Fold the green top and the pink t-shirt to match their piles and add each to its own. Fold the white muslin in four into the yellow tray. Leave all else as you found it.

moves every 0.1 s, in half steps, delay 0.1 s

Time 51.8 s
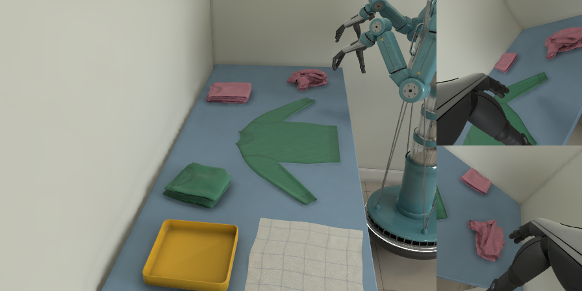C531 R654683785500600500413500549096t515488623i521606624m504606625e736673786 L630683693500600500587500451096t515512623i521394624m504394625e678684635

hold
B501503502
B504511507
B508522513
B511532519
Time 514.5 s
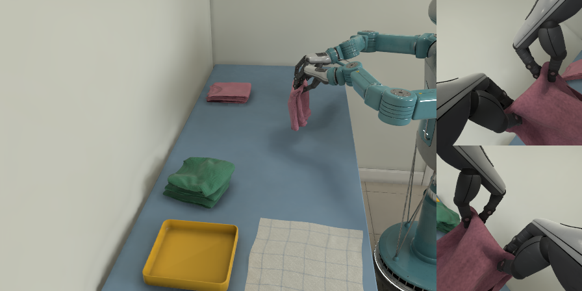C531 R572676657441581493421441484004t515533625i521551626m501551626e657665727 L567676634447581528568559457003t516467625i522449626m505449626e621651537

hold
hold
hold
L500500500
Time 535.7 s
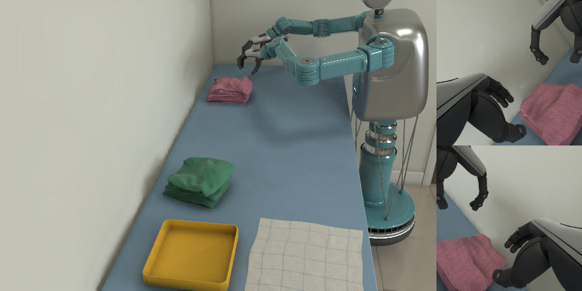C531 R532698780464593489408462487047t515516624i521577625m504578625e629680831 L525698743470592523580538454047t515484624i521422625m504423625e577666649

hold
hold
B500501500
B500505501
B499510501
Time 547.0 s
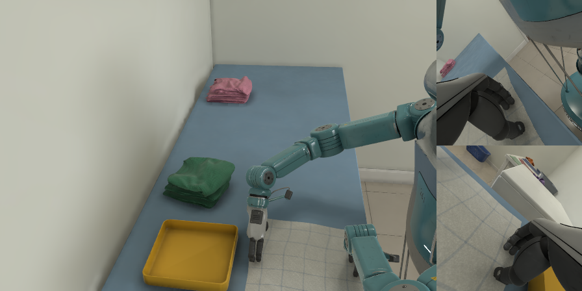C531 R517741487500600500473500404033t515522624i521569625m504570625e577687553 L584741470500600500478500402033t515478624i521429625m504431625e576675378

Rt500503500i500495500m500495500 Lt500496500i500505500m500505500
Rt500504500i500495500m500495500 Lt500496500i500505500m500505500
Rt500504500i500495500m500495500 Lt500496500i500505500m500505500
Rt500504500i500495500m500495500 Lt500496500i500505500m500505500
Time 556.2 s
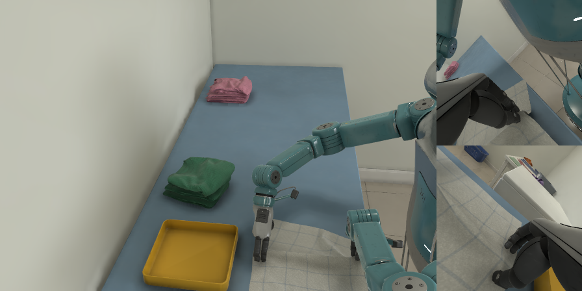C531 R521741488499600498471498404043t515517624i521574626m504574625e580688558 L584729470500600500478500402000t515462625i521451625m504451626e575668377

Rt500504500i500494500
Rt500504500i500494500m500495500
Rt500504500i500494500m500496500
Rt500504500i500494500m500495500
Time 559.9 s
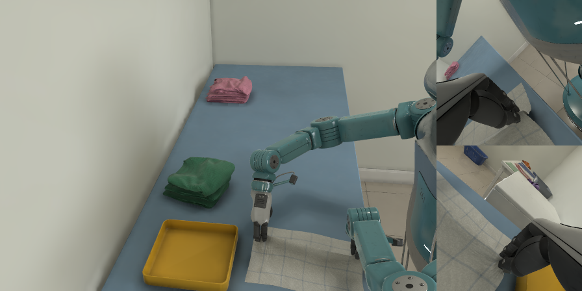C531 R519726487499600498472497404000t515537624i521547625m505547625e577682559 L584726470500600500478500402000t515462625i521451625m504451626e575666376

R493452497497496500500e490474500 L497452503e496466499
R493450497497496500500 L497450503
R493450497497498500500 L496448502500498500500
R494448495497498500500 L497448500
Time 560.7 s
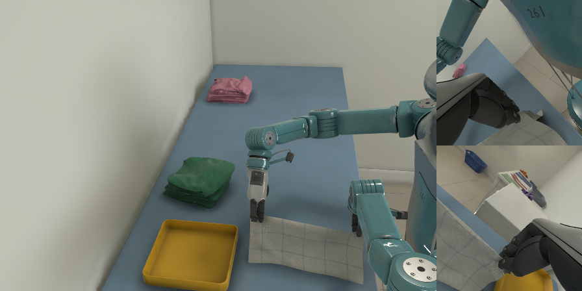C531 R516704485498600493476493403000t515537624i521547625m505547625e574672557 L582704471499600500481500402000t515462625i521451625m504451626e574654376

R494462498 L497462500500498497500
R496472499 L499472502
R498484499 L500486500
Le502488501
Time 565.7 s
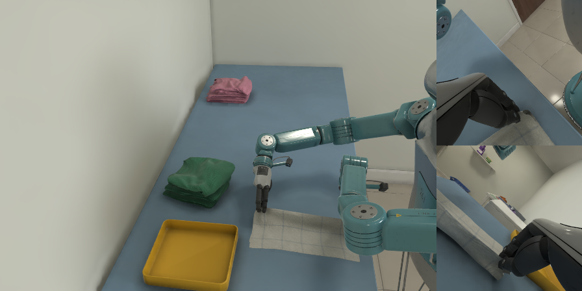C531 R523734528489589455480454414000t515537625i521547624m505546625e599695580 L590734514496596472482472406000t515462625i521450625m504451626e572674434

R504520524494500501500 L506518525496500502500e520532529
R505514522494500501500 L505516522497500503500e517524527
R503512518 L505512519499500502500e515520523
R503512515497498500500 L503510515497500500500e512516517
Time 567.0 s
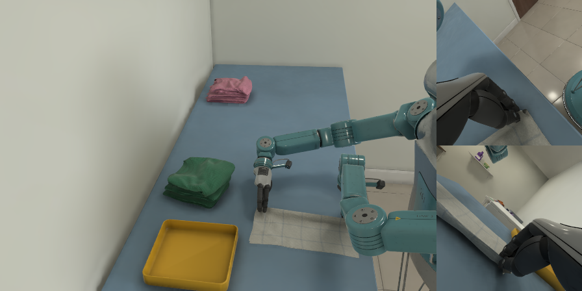C531 R524738533489587452481450415000t515538623i521554625m504553624e600696579 L591738519495595470482469407001t515461623i521446625m504445624e577681441

Rt501487501i500519500m499517501 Lt500514500i500483499m501484500
Rt500490501i500511500m500512501 Lt500510501i500489500m501491501
Rt500496500i500503499m500505500 Li500497500m500497500
Ri500499500
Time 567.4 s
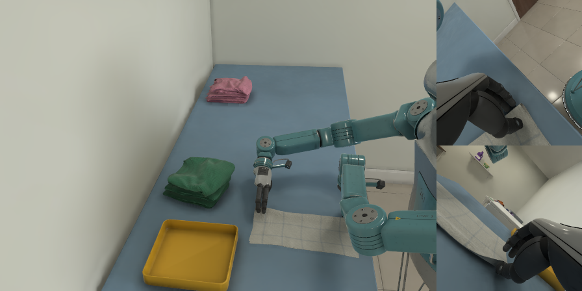C531 R524738533489587451481450415025t515527624i521567625m504567625e600696579 L591738519495595470482469407026t515474625i521433625m504433625e577681441

Lt500499500m500501500
Lt500499500m500501500
hold
hold
Rt500501500
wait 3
R502488504503504500500 L500488503503498500500
R504476511506506499500 L501476506506498499500
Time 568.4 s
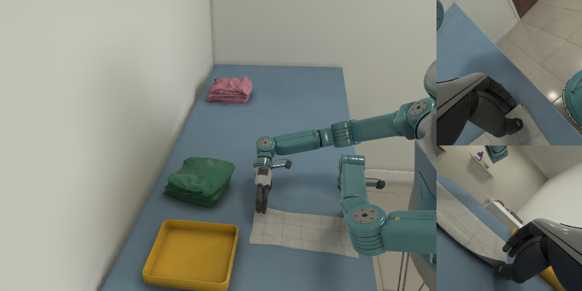C531 R524736533489587453479452415024t516527624i521566625m504567625e600696580 L591736520495596471483470406025t515473624i521433625m504433625e577681441

R506464515510506498500 L501466508510498500500
R507460513511508496500 L499462507513496497500
R507464508511512496500 L496464505513490497500
R509472502511516496500e524472534 L494468501511486499500
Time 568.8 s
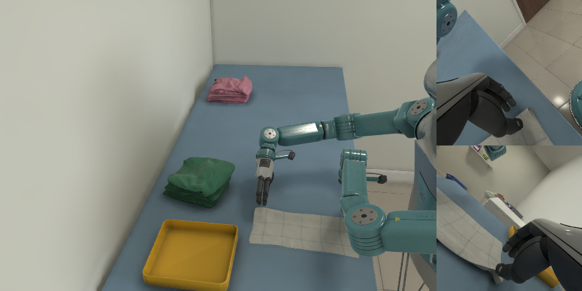C531 R526730536488591460474458413024t516527624i521566625m504567625e604692586 L591730521497597478486478404025t515473624i521433625m504433625e575680438

R513478497509522495500 L491474492510482500500
R517482495509526495500 L483478483510476500500
R523486490511530493500 L476480473510472500500
R526488487508528493500 L475482467509474502500
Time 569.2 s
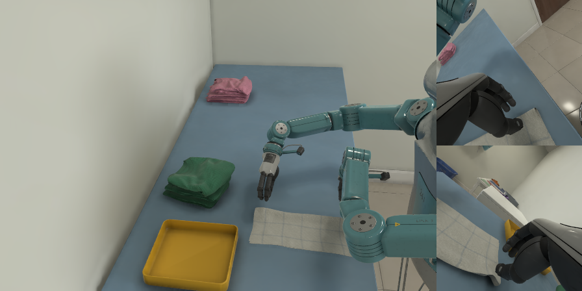C531 R530726535485594471454467418024t516527624i521566625m504567625e611686593 L587724517500599486504486401025t515473624i521433625m504433625e572680431

R518490491504518495500 L483490476506484502500
hold
hold
hold
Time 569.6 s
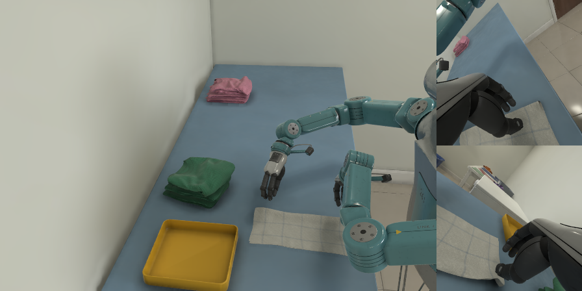C531 R531725534485595472449469420024t516527624i521566625m504567625e614683596 L586723516500599487509488401025t515473624i521433625m504433625e571680427

hold
R513498493504512498500t500493500i500506500m500506500 L485494480503488500500t500506500i500495500m500494500
R527494486507526495500t500488500i500512500m500512500 L470488461507476501500t500511500i500489500m500489500
R535490479509530495500t500487500i500512500m500512500 L460488447509472502500t500512500i500488500m500488500
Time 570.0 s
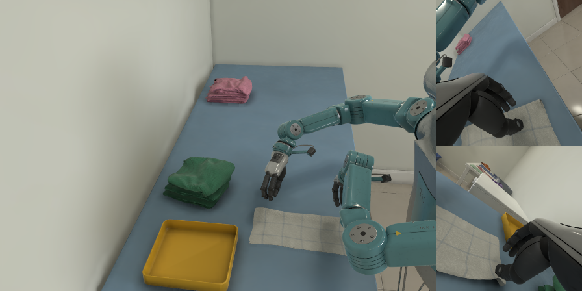C531 R534724533484596476442471424035t515522624i521572625m504572625e616681598 L583722512500599490517490402034t515478625i521429625m504428625e570680422

R535492479509530492500t500492500 L460490447509472502500e494500434
R533496481509532492500 L459492449509472502500e497500433
R532496482508532493500 L459494449509472502500t500502500
R529498483508530493500 L462498451509472502500
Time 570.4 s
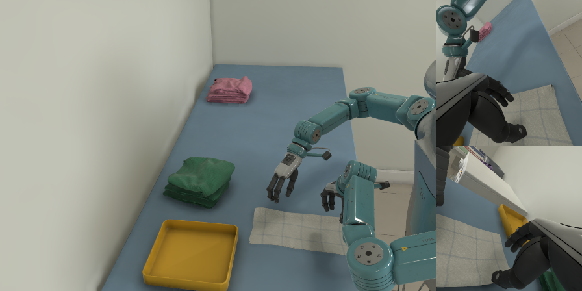C531 R542723529485598487424480439051t515514624i521579625m504580625e619677600 L573720500500600497539498408050t515486625i521421625m504420625e570681409

R524498483505530494500 L464500456509470502500
R521500484501530493500 L463500460507468501500
R521504486496530492500 L463502463506468499500
R521506486495528493500 L465504464504468498500
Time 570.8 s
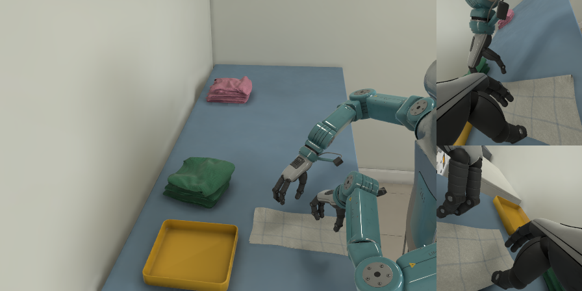C531 R546723526487599490413484454051t515514624i521579625m504580625e619679599 L566720493500600502557502418051t515486625i521421625m504420625e572684399

R521508486495528493500 L463506463504468498500
R520512485493528492500 L462506461506468499500
R520514485493528492500 L463510463506468499500
R518514484495526493500 L466512465504470498500
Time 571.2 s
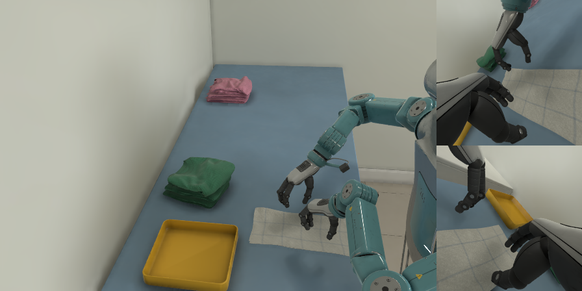C531 R550725523490599488405487473051t515514624i521579625m504580625e618684597 L559722485500600506574504433051t515486625i521421625m504420625e574686393

R516516487496526492500 L465512467503470500500
R514516488495524493500 L467512471503472500500e507504482
R514516488497520495500 L470512473503476500500
R512516489498518496500 L473510476503478500500
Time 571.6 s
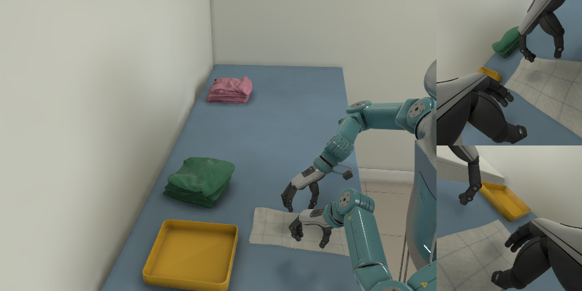C531 R554729520492599486401491492051t515514624i521579625m504580625e616689594 L551725478500600509587505451051t515486625i521421625m504420625e576688389

R509514489498516496500e489516488 L476510478503480500500
R508512493498514496500 L481510482503484500500
R507510495498510496500 L486508486503488500500
L492504491
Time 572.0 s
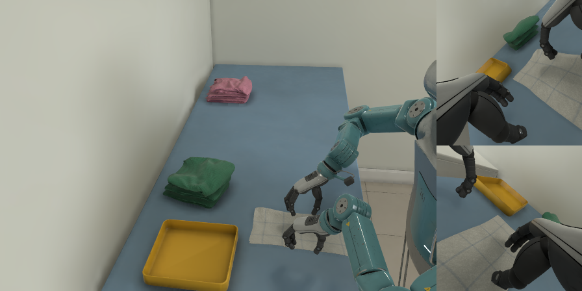C531 R555731518494599485400494501051t515514624i521579625m504580625e615692592 L547726475499599511592505461051t515486625i521421625m504420625e577689387

R501502498500502500500 L497502497500498500500
hold
hold
hold
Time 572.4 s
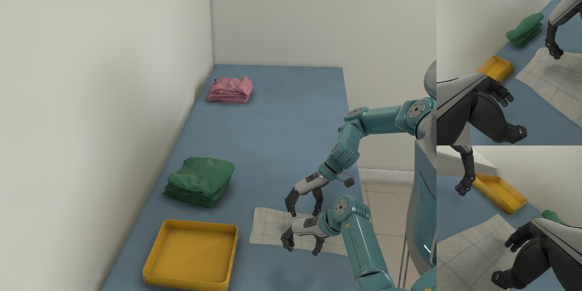C531 R555731518493599485400494502051t515514624i521579625m504580625e615693591 L547726475499599511592505461051t515486625i521421625m504420625e577690387

R498508499
R498516499
R498522499500500497500
R498524499
R498526499
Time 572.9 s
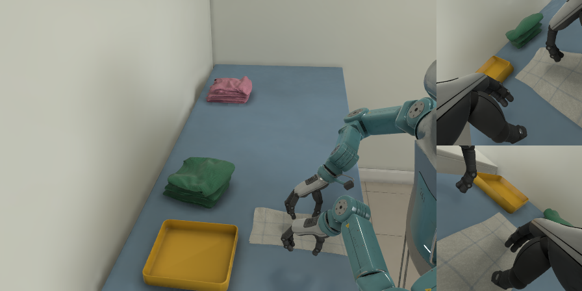C531 R555735518495599485400495502051t515514624i521579625m504580625e615695591 L547726475499599511592505461051t515486625i521421625m504420625e577690387

R500528500
R500524500
R498518499498500499500
R498510499
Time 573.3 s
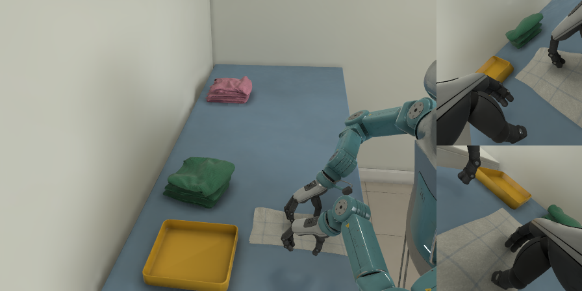C531 R555740518495599485400495502051t515514624i521579625m504580625e616696590 L547726475499599511592505461051t515486625i521421625m504420625e577690387

hold
hold
R501500506
R502500510
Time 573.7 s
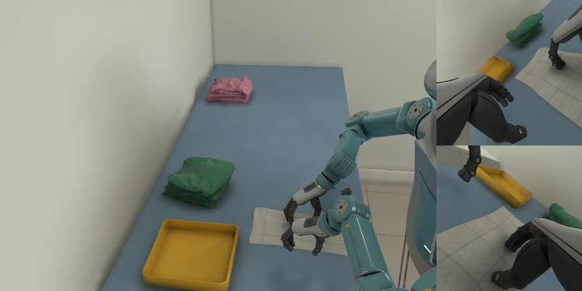C531 R555741518496599485400496502051t515514624i521579625m504580625e616696590 L547726475499599511592505461051t515486625i521421625m504420625e577690387

R504500514
R503500515
R502500517
R503502518t499500500
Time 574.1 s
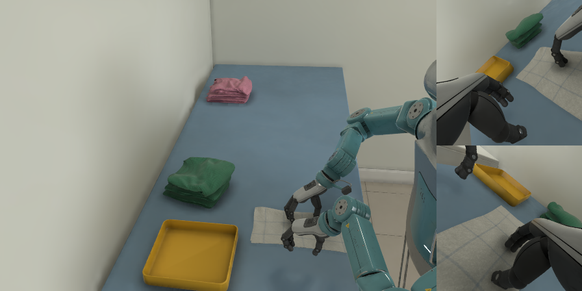C531 R556741521495599485400496502051t516514624i521579625m504580625e619694593 L547726475499599511592505461051t515486625i521421625m504420625e577690387

R503502515t499500501
R504500511
R502500507
R500502503t499499500
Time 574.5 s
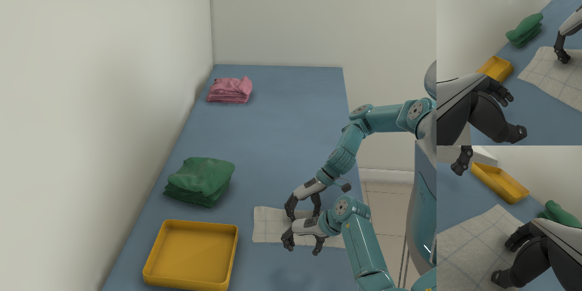C531 R556740523495599485400496502050t516514625i521579625m504580625e620692594 L547726475499599511592505461051t515486625i521421625m504420625e577690387

hold
hold
R500500500t498499499 L502502507
R500496500 L503504515503498500500
R500494500 L504508524504498498500
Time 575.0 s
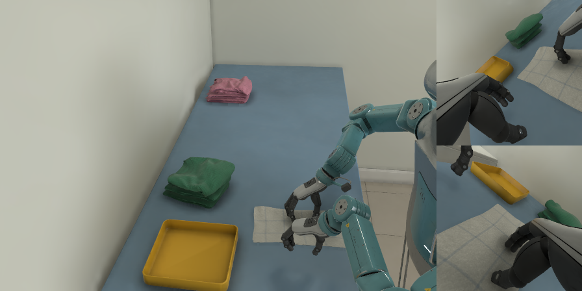C531 R556740523496599485400496502051t514513624i521579625m504580625e620692594 L548727477499599512592506462051t515486625i521421625m504420625e577690388

R500492500t501500500 L505510529504498498500
R499490502 L506512533504496498500
R499490502 L508512538507496498500
R499492502 L509514540507498498500
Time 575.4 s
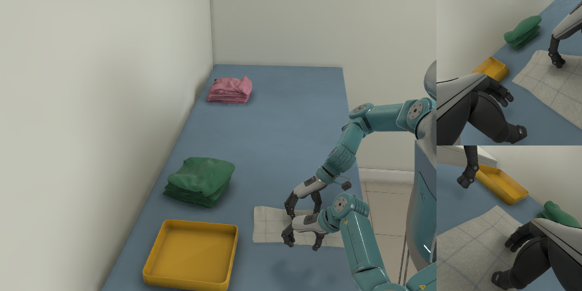C531 R556739524495599485400496502051t515514624i521579625m504580625e620691595 L549729483500599515593505464051t515486625i521421625m504420625e577693394

R499492502 L509516540507498498500
R499494502 L507516539507498498500e499510533
R499496502 L507516539505496497500
R498498506500498500500 L507516539
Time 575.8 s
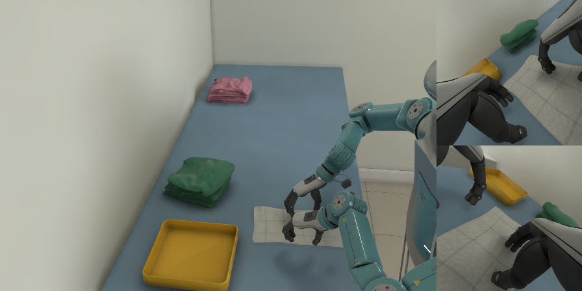C531 R556737524495599485400496502051t515514624i521579625m504580625e620691595 L551733493502598520594505466051t515486625i521421625m504420625e577696400

R498498512497494500500 L509516540503498500500
R498500522494492501500 L509514540
R499502527494490501500 L508516538
R500506526494490501500 L506522528
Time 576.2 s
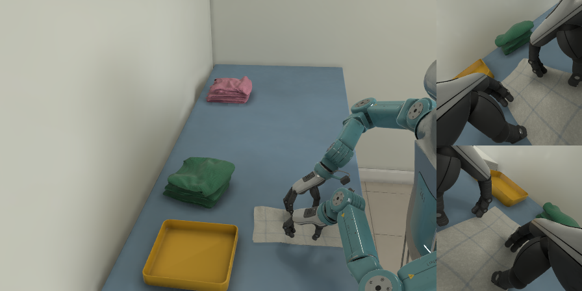C531 R556737528496598482400495497051t515514624i521579625m504580625e623686598 L552736500502598521594505467051t515486625i521421625m504420625e578699408

R501512518494492501500 L502526517
R501518508 L501522508
R500518503 L500518503
R500512500 L500510500
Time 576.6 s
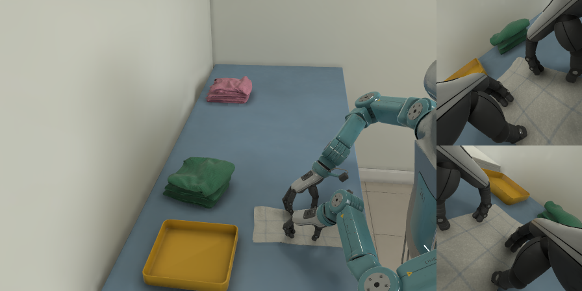C531 R556741530496598479400495493051t515514624i521579625m504580625e626683600 L553740502502598521594505467051t515486625i521421625m504420625e579701410

hold
hold
R500504497511500499500t500503500i500497500m500498500 L500504500490500502500t500497500i500503500m500503500
R501504496518500499500t500505500i500495500m500495500 L502504501482500503500t500495500i500505500m500505500e490484525
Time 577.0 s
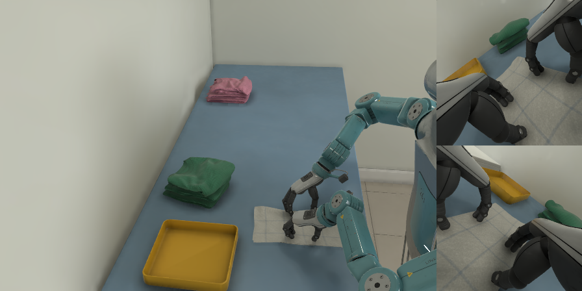C531 R556741530497598482400495493051t516514624i521579625m504579625e625684599 L553740502502598519594505467050t515486624i521421625m504421625e579700411

R500504497514500498500 L500504503t500495500
Rt500505500i500495500m500495500 L497504500494500501500t500495500i500505500m500505500
Ri500495500m500495500 L498504499t500495500i500505500m500505500
Rt500504500i500495500 Li500505500m500505500
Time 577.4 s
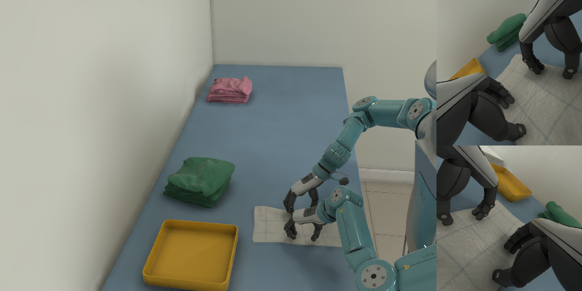C531 R556741530498599488400497493039t516518624i521572625m504572625e623686598 L553741502501599513594503466038t515481625i521428625m504428625e578698414

Rt500504500i500495500m500495500 Lt500495500i500505500m500505500
Rt499504500i500495500m500495500 Lt500495500i500505500m500505500
Rt499504500i500495500 Lt500495500i500505500m500505500
Rt499504500i500495500m500495500 Lt500494500i500505500m500505500
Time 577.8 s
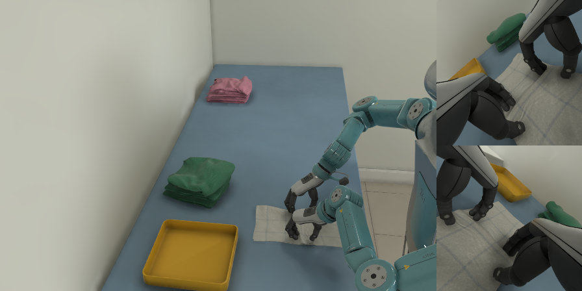C531 R556741530497599488400497493031t515521624i521566625m504567625e623686598 L553740502501599513594503466028t516478625i521434625m504434625e578698414

Rt500505500i500495500m500495500 Lt500494500i500505500m500505500
Rt500505500i500495500m500495500 Lt500494500i500505500m500505500
Rt500505500i500495500m500495500 Lt499494500i500505500m500505500
Rt500505500i500495500m500495500 Lt499493500i500506500m500505500
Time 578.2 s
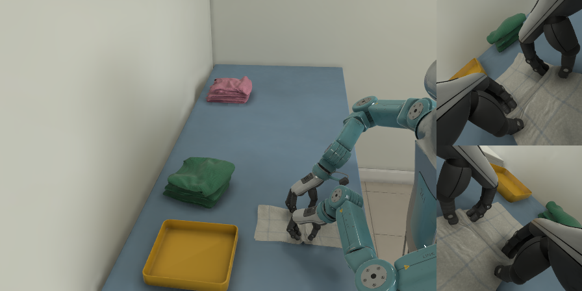C531 R556741530497599488400496493022t515525624i521560626m504562625e623686598 L553740502501599513594503466019t516473625i521439626m504439625e578698414

Rt500505500i500494500m500495500 Lt499493500i500506500m500505500
Rt500506500i500494500m500495500 Lt500492499i500506500m500505500
Rt499506500i500494500m500495500 Lt500492499i500506500m500505500
Rt499506500i500494499m500495500 Lt500492499i500507499m500506499
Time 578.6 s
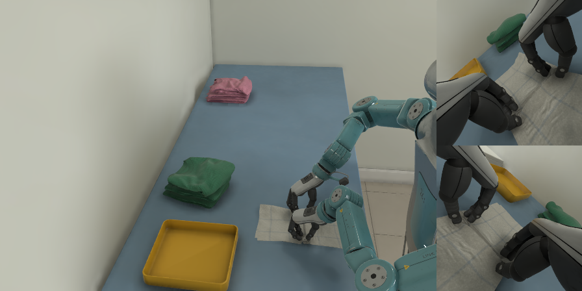C531 R556741530497599488400496492011t516530625i521555626m504557625e623686598 L553740502501599513594504466005t515466625i521445626m504445626e578698414

Rt500506500i500493499m500495500 Li500507499m500506500
Rt500508499i500493498m500495499 Lt500495500i500506499m500506500
Rt500508499m500495500 Lt500494500m500503500
Rt500503499m500495500 Lt500492500m500500499
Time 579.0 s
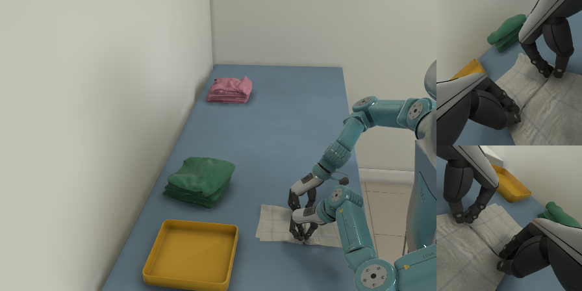C531 R556741530497599488400496492003t515533625i522550626m504552625e623686598 L553740503500599513594504466000t515463626i522451625m504449627e578698414

Rt500503499i499499500m500495500 Lt501484494i498509496m500507496
Rt501512497i498495498m500497498 Lt503471487i497516492m501512494
R502502501t502525491i498487494m500494496 L500500497t505462479i497521488m501516492
R500494500t504536484i497478489m500491494 L498492496
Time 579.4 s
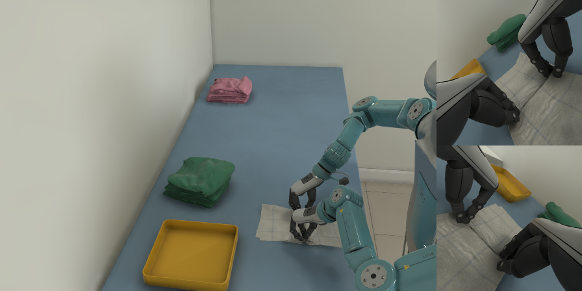C531 R556740530497599488400496493001t515534625i522550626m504550625e623686598 L553740502501599513594504466000t513459625i521456623m505450626e578698414

R497482500t504538482i497477488m501489494 L495482496t507465481i497519489
R497472500 L494472498
R496466502i496477488m501489494 L494466498
R496466502 L496466499
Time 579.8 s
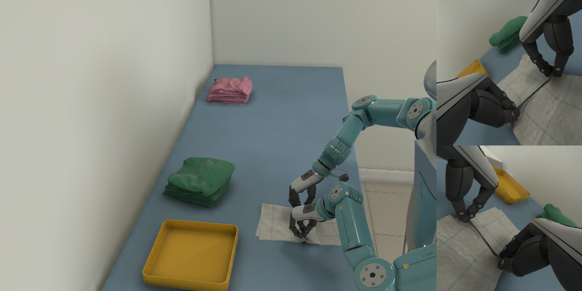C531 R555735530497599488400496493000t515536625i521550626m508550625e622685598 L552735502501599513594504466000t512457624i521456623m505449626e577696414

R497466500 L494468498
R497466500t505537481 L494468498
R497470500 L494470498t508468483
R497476500i496476487 L497476497
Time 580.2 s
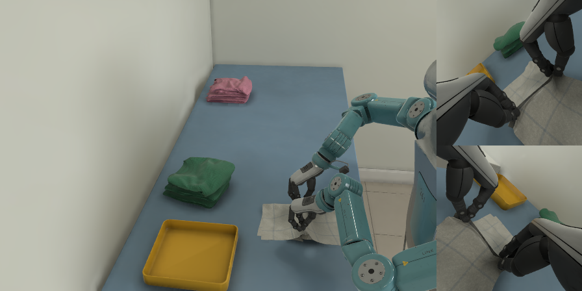C531 R554728530497599488400496493000t515536625i522550626m505550625e621683599 L551728502501599513594503466000t511456623i521457623m505449626e575694414

R499486502 L497484497e493486499
R499492502
hold
hold
